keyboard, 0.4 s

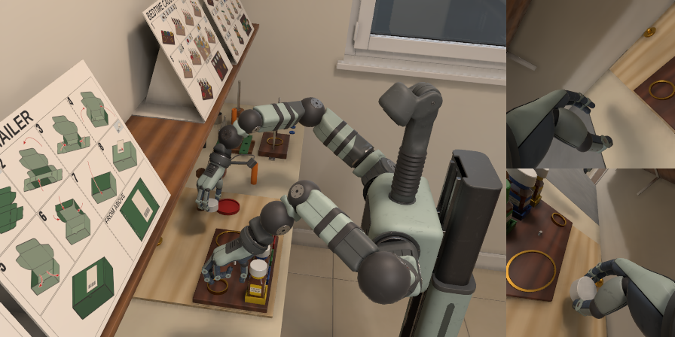R -73 859 1254, 1 100 1, -61 1 -79, 35, tips 12 15 104, 20 62 105, 5 63 105, -8 36 47. L -13 797 875, 0 100 -1, 100 0 2, 54, tips 13 -6 104, 20 -73 105, 5 -72 106, -8 -34 55. Base. Camera 977, 3 51 86, 100 -6 0

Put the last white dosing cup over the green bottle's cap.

R> d69 r27 s55 l1 x15
